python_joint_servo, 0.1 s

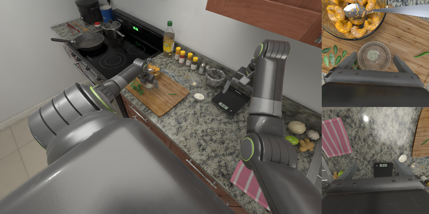R joints 65 -22 55 -3 -116 31, 594 88 1191, 0 0 -100, 0 100 0, 110. L joints 13 46 66 44 -66 3, 522 590 969, 32 10 -94, 28 -96 0, 110. Torso joints 930. Camera 108 57 1631, 41 42 -81, 71 -70 0
right.servo_j([1.135, -0.385, 0.958, -0.048, -2.030, 0.548])
right.gripper.move(0.110)
left.servo_j([0.234, 0.807, 1.157, 0.765, -1.158, 0.051])
left.gripper.move(0.110)
torso.move(0.930)

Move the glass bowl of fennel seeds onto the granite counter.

left.servo_j([0.235, 0.807, 1.157, 0.766, -1.159, 0.051])
left.gripper.move(0.102)
